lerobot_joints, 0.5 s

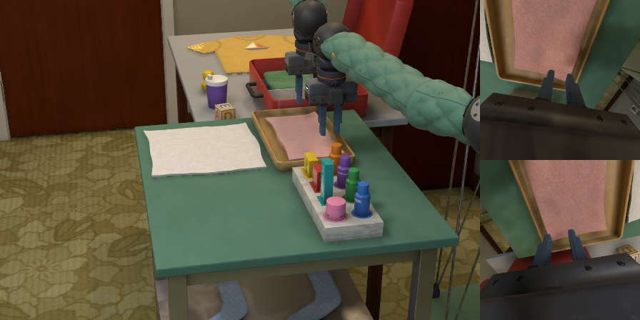R joints 69 49 -112 120 56 -66 -9, 534 -192 72, 0 0 -100, 100 0 0, 31. L joints 37 31 -73 114 44 -95 -16, 533 10 72, 0 0 -100, -100 1 0, 22. Torso joints 901. Camera 1027 1652 805, -15 -89 -43, -98 17 -1
{"right_j1.pos": 69.0, "right_j2.pos": 49.2, "right_j3.pos": -111.5, "right_j4.pos": 119.8, "right_j5.pos": 56.4, "right_j6.pos": -66.2, "right_j7.pos": -9.1, "right_grip.pos": 28, "left_j1.pos": 36.8, "left_j2.pos": 30.6, "left_j3.pos": -73.4, "left_j4.pos": 114.2, "left_j5.pos": 43.5, "left_j6.pos": -94.6, "left_j7.pos": -15.7, "left_grip.pos": 20, "t1.pos": 901.4}

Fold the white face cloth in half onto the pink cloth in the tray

{"right_j1.pos": 72.2, "right_j2.pos": 45.4, "right_j3.pos": -108.6, "right_j4.pos": 108.8, "right_j5.pos": 65.7, "right_j6.pos": -65.2, "right_j7.pos": -18.8, "right_grip.pos": 35, "left_j1.pos": 42.2, "left_j2.pos": 27.5, "left_j3.pos": -70.3, "left_j4.pos": 103.3, "left_j5.pos": 48.3, "left_j6.pos": -93.2, "left_j7.pos": -23.4, "left_grip.pos": 35, "t1.pos": 901.4}
